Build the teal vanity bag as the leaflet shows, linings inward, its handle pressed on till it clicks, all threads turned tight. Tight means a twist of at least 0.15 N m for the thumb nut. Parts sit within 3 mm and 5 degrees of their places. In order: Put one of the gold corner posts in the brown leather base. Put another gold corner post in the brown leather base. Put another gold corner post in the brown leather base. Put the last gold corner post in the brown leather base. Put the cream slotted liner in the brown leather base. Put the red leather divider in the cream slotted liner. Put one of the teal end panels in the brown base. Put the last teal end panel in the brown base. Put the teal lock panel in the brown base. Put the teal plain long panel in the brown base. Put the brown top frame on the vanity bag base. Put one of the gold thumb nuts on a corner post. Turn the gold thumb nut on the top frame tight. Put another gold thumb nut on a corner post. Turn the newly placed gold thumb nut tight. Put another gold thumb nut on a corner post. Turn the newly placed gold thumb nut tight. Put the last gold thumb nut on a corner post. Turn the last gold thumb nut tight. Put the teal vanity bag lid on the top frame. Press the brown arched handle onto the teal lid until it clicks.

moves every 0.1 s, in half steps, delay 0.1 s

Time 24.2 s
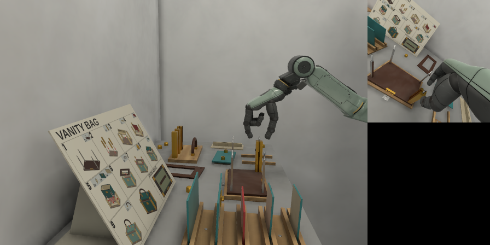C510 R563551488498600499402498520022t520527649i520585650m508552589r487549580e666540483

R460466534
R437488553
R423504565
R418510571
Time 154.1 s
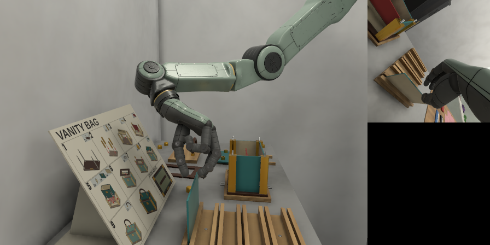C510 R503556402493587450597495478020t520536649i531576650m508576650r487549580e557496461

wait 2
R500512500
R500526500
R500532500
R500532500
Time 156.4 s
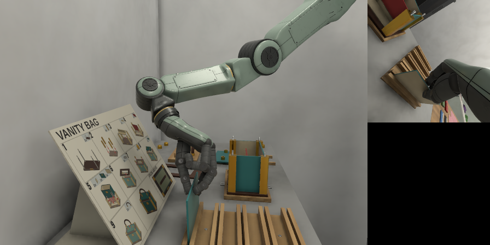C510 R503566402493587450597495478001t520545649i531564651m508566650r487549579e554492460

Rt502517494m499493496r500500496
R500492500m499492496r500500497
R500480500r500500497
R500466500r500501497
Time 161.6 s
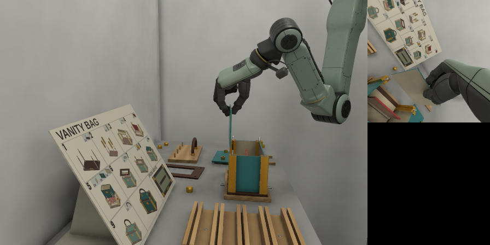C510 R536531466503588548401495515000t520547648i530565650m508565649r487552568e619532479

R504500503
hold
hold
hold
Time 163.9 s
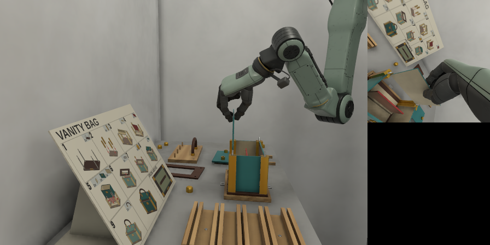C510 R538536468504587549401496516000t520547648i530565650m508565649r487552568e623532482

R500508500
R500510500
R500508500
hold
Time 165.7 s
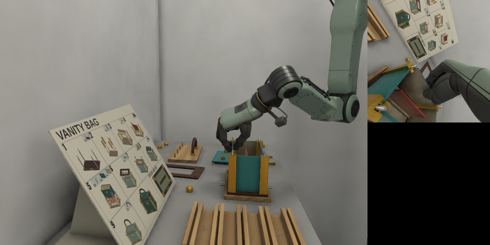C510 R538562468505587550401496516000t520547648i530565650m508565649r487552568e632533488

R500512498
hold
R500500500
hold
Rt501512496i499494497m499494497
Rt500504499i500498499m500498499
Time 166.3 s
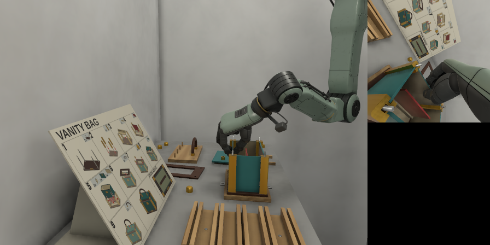C510 R538564468504587549401496516000t520547648i531565649m508565649r487552568e633533489

Rt500499500i500501500m500501500
hold
Rt500499500i500501500m500501500
Ri500501500m500501500
Rt500497500i500503500m500503500
Rt500492500i500507500m500507500r500499503
Rt500492500i500508500m500508500r500497507
Rr500497508
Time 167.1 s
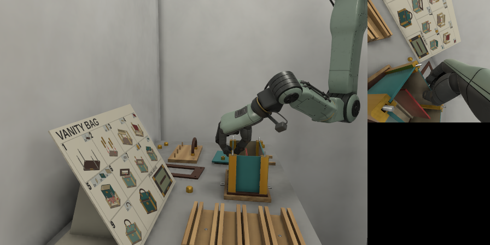C510 R538564468504587549401496516012t520540648i531571650m508572650r487551569e633533489

Rr500498507
Rr500500505
hold
R500490500r500500502
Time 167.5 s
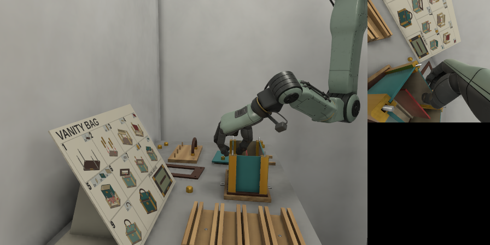C510 R538564468504587549401496516020t520537648i531575650m508576650r487548577e633533489

R500478500
R500462500r500500501
R498448500
R496442501498498498500
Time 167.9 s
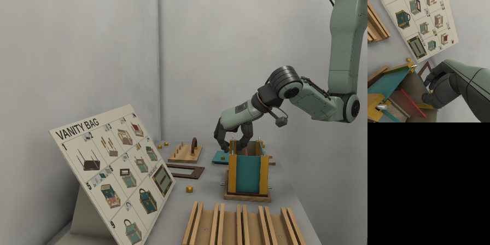C510 R538559468504587549401496516020t520537648i531575650m508576650r487548579e632533488

R493450505497494495500
R482480509493484493500
R473508514489474490500
R468522519488470488500
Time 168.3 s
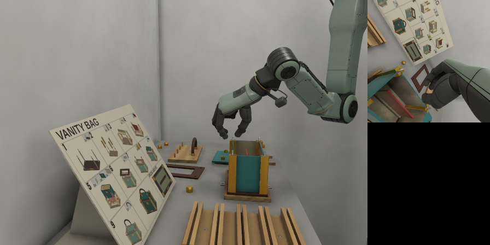C510 R535550469504589546400501507020t520537648i531575650m508576650r487548580e629533487

R466524519488470488500
R467526517488470488500
R467526517487468490500
R467526517487468492500
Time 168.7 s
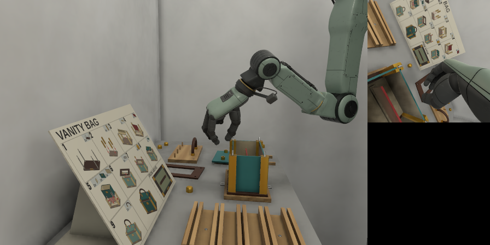C510 R528555472504592539401510486020t520537648i531576650m508576650r487548580e629533486

R468524519487470492500
R468526519487470492500
R467526517487468492500
R467526517487468492500
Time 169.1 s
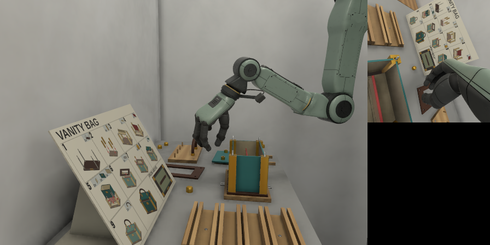C510 R521561476502595531409514462020t520537648i531576650m508576650r487548580e624532486

R466524519487468494500
R468526519487468494500
R469526517487468494500
R469524517489468494500
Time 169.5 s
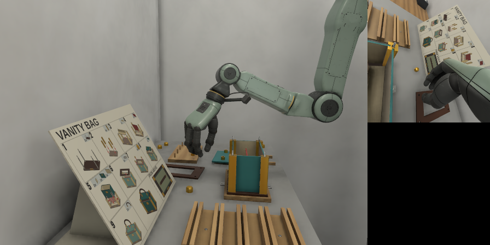C510 R514567480501598521422514439020t520537648i531576650m508576650r487548580e615531488

R471520516490472496500
R480516513492480497500
R489510508494488497500
R495502503
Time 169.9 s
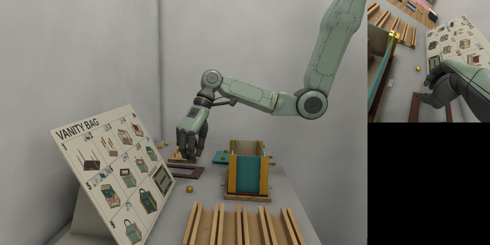C510 R507572483501599514438512423020t520537648i531576650m508576650r487548580e605529491

R498500500
R500500500500500500500
R500500500
hold
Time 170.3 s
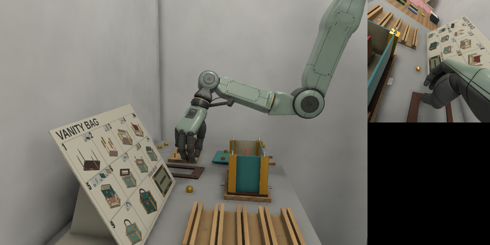C510 R507572483502599513439511421020t520537648i531576650m508576650r487548580e604529491

Rt500495501i500508502m499496497
Rt499480503i497524504m498483483
Rt499463502i493538501m499479463
Rt500458498i494539497m500483451
Rt501469496i493526495m501494460
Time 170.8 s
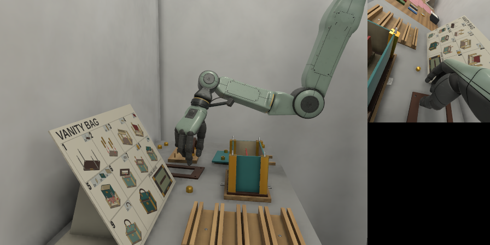C510 R507572483502599513439511421042t519518651i528599654m506559631r487548580e604529491

Ri495512496m501500480
Rm501500492
hold
R500498500t500501500i499498500
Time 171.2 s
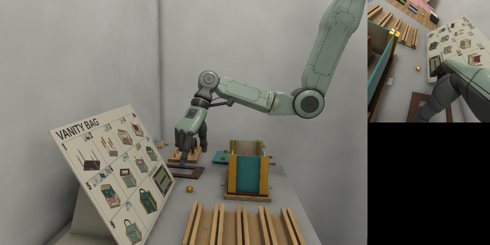C510 R507572483502599513439511421081t520487648i520622650m508553591r487548580e604529491

R500488500t500505501i499496500
R500472500t500508501i499494500
R500450500t500510501i500494499
R500430500t500511500i500498498
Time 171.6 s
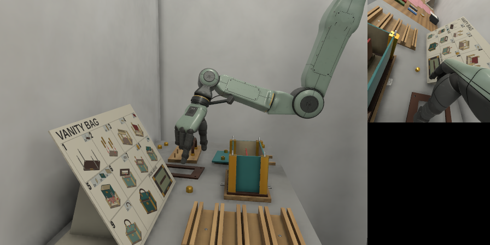C510 R507569483502599513439511421071t520492648i519612652m508552590r487548580e603529491

R500420500t499511500
R500418500t500511500i500498499
R500416500t500509499i500494500
R496418499t500510493i500490496
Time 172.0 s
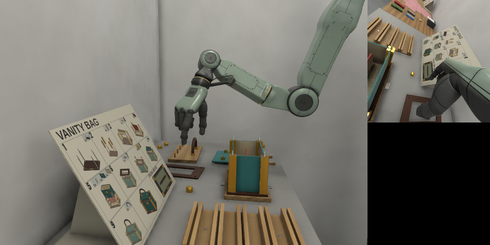C510 R507550483501599513439511421054t519507649i520608650m508552590r487548580e596527492

R482426501498498500500t501511485i500489490
R463436504498496500500t502510483i501490485
R434454507498494498500i502492484
R409470509496490497500t501506493i502492490
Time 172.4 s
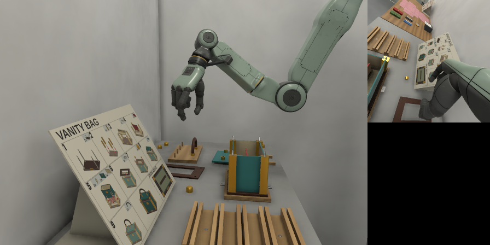C510 R503536483500599512440510420034t521520635i520594640m508552590r487548580e587523493

R399478510496488499500t501507497i501496495
R399480512496488499500t500504498i500496499
R411484514494486501500t500501500i500497500
R427490514491482503500
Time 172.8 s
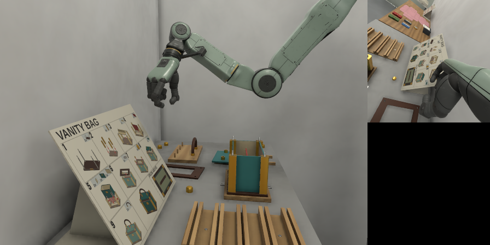C510 R482530485502600510448509415023t522527629i522587630m508552590r487548580e567510497

R469502513491478503500i500500501
R535518510491478503500t500502499i500498499m500500499r500500499
R582528505494480501500t500501500i500499500m499500500r500499500
R603530503494484501500t500502499i500497499r500500499
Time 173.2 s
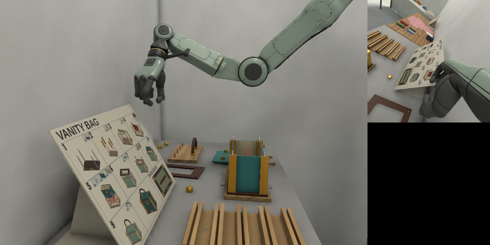C510 R476531487501600503462503408022t522527629i522585631m508552590r487548580e561504501

R591538501496488501500t500501500i500500501r500500501
R567552501498492500500i500501500
R538564500498494498500i500501500
R514572500
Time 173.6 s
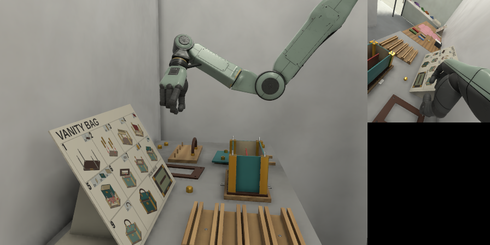C510 R496541488499600500471500404020t522529628i523584630m507552590r487548580e578517500

R502576500
R500576500
R502576500
R502576500
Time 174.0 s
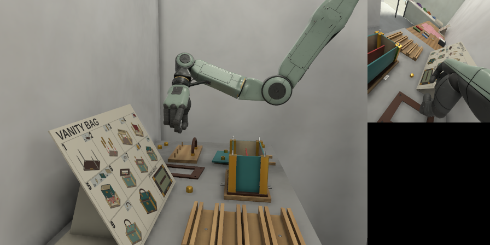C510 R496555488500600500472500404020t522529628i523584630m507552590r487548580e581519499

R500574500
R500574500
R500574500
R500572500
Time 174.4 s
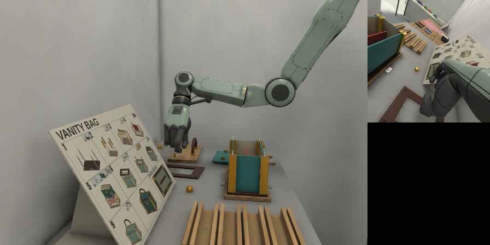C510 R496572488501600500472500404020t522529628i523584630m507552590r487548580e583520499

R500558500
R502538500
R502520500
hold
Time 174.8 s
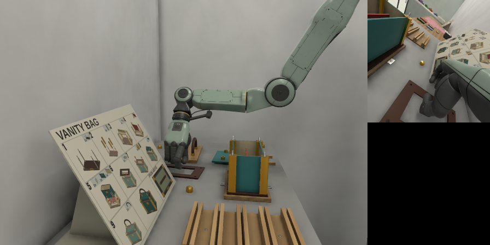C510 R496586488500600500472500404020t522529628i523584630m507552590r487548580e583520499

R500500500
hold
hold
R500500500
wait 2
R500516500
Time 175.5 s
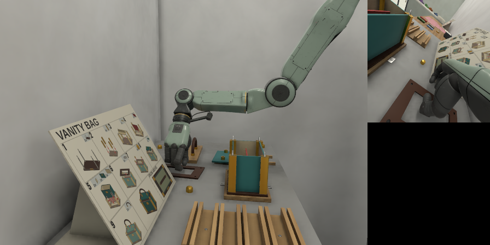C510 R496586488500600500472500404020t522529628i523584630m507552590r487548580e583520499

R500530500
R500534500
R500532500
R500520500
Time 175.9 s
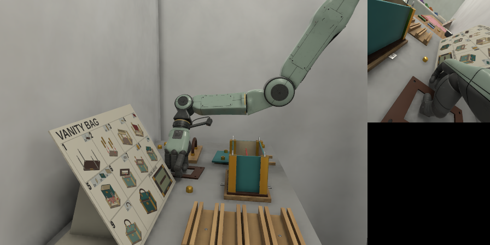C510 R497593488500600500472500404020t522529628i523584630m507552590r487548580e582520499

hold
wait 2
Rt500501500i500499500
Rt500505500i500495500
hold
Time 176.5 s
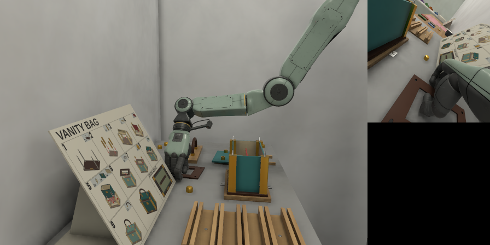C510 R496594488500600500472500404019t522529628i523583630m507552590r487548580e582519499

Ri500495500
Ri500495500
Rt500501500
Rt500502500i501495500
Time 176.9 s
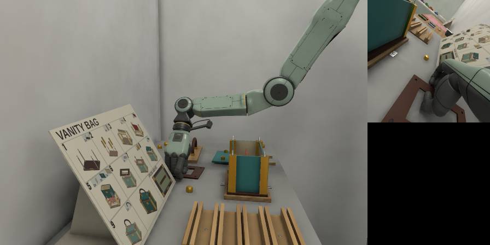C510 R496594488500600500472500404011t522534628i523577630m507552590r487548580e582519499

Rt500503500i500495500
Rt500501500i500495500
Ri500499499r500500499
Rt501503499i501497498m501500497r500500497
R500502500t501503498m501500496r500500496
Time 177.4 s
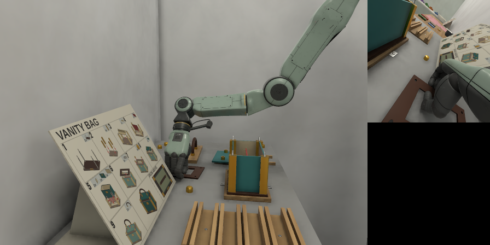C510 R496594488500600500472500404009t522535629i524574631m507552589r487548580e582519499

Rt501504499i501496499r500500496
R503502509t500504499m500500496r500500496
R505502517m500500496r500500497
R504502513m500500496r500500497
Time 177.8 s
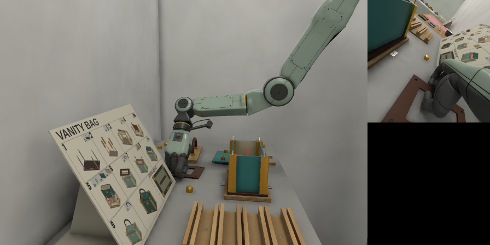C510 R497594489500600500472500404008t522536629i524574631m508552584r487548574e582519499

Rm500500496r500501497
hold
R500502500m500501497r500501498
Rt500503499i500497499
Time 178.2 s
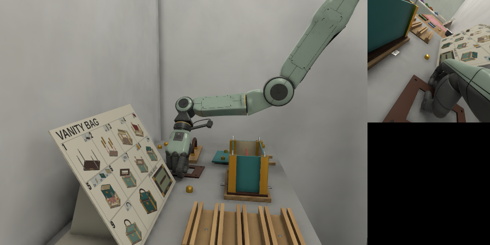C510 R497594490500600500472500404009t522536629i524574631m508553579r487550571e582519500

Rt500501500i500499500m500500501r500500501
Rt500499500i500501500
hold
Rt500498500i500501500
Ri500502500
Rt500496500i500504500
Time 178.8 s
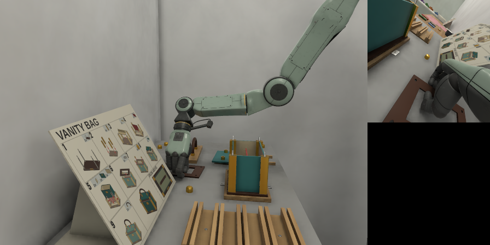C510 R497594490500600500472500404011t522534629i524575631m508553580r487549572e582519500

Rt500494500i499510500m500500503r500499502
Ri498511500m500500506r500499505
Rt500498500i498509500m500500507r500499506
R500496500i498506500m500500505r500500505
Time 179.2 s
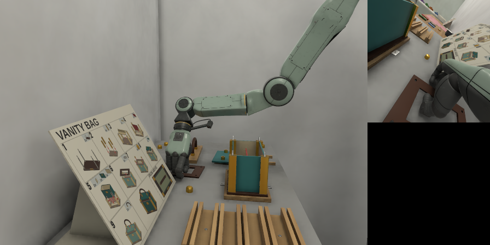C510 R497594490500600500472500404022t522528629i523586630m508552586r487548576e582519500

R500480500i499503500m500500503r500500503
R496464501498500500500i500498500m500500502
R472452508492500501500i500496500r500500501
R449454514485500504500
